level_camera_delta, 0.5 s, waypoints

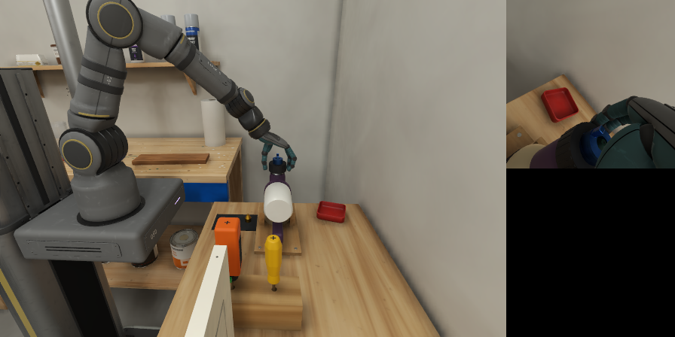R 64 282 690, -2 100 1, 100 2 1, 57, tips 12 5 105, 18 74 106, 3 74 105. Base. Camera 486, -1 38 92, 100 2 0

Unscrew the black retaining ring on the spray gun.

R502498501499639499499t500500500i500500500m500500500 B500500500
